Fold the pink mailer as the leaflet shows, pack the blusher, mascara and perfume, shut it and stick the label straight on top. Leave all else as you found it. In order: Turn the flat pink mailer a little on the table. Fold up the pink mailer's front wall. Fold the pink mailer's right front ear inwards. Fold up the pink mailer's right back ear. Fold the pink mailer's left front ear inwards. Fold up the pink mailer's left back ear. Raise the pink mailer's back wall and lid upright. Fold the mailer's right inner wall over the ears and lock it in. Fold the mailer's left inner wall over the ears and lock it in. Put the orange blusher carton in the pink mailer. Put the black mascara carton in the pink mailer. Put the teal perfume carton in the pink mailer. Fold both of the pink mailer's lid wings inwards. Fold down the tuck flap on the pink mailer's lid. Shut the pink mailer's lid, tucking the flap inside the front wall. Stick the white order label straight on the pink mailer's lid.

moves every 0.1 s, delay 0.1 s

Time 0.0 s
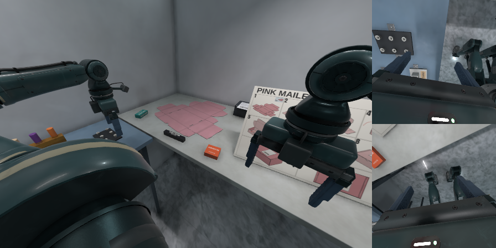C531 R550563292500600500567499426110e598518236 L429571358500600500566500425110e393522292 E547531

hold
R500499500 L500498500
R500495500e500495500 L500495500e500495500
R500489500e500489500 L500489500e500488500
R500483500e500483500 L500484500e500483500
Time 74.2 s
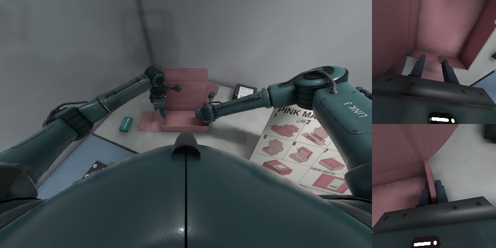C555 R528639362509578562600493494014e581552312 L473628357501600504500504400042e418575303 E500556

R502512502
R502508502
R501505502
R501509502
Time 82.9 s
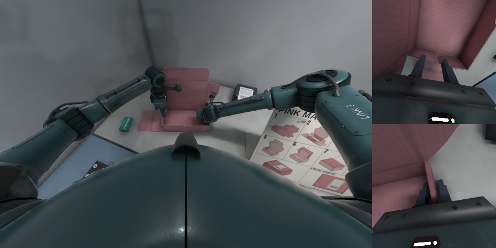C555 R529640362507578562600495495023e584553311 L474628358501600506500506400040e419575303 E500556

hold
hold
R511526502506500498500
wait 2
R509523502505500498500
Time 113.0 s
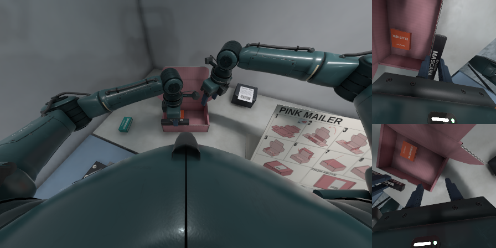C556 R529602350487599511577503564055e599541304 L491617335500600500499500400021e421568307 E500556

R551477505501473502497e529492477 L505524525
R550477506501474502500e525493478 L502534512
R547478506501475503497 L500537503
R542481505502478503500 L500532499
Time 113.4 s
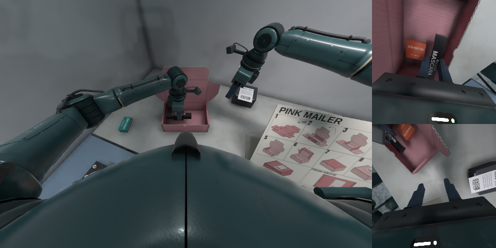C556 R551592352481598506547504588049e612537293 L494626346499600500499500400021e429570308 E500556

R534485504502482502497 L500524499
R526489503501486501500 L500519500
R516493502501491501497 L500514500
R507497501 L500510500500499500500
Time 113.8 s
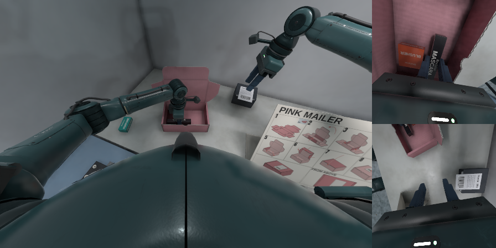C555 R566585354476597501521504598043e617536288 L494637346500600500499500400021e430574306 E500556

R502500500500500500497 L500505500
R500500500500500499500
hold
R499500500
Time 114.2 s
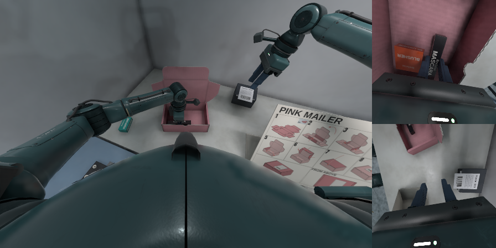C556 R568585354476597501518503598037e617536287 L494640346500600500500500400021e431575305 E500556

hold
L500500500500500500513
R500500500500500500497
hold
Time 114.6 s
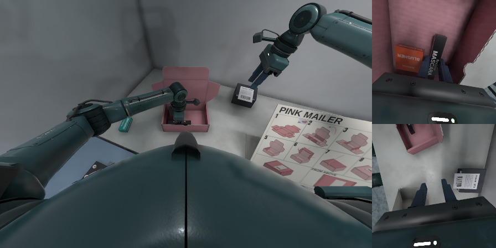C556 R568585354476597501517503598037e617536288 L494640346500600500500500400027e431575305 E500556

hold
hold
L500499500
L500495500
L500489500
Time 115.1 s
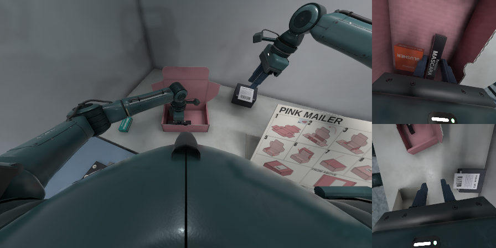C556 R568585354476597501517503598034e617536288 L494640346500600500500500400034e431575305 E500556

L500478500
L500466500
L497460500500499499538e490482507
L491461500500495499500
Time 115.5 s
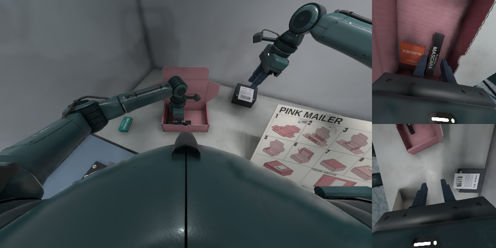C556 R568585354476597501517503598034e617536288 L494631346500600500500500400034e429572307 E500556

L479470500501488500500
L464482499502480500500
L451491499503473499500
L445497499504469498500
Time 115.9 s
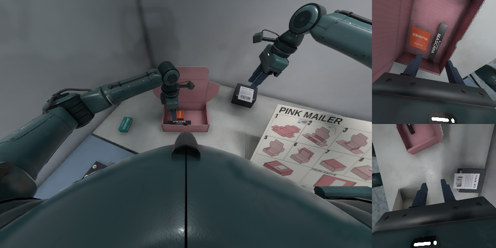C556 R567585354476597501517503598034e617536288 L485618346500600503517502401065e419567307 E500556

L443499499504467498500
L443499499504467498500
L443499498504467497500
L443499498504468496500
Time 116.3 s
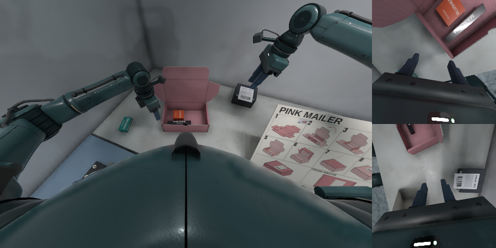C556 R568585354476597501517503598034e617536288 L461617346501600509560507420072e400568296 E500556

L447501499504470496500
L455504500503473496500e474492473
L460510500503475496500
L461518499503475496500
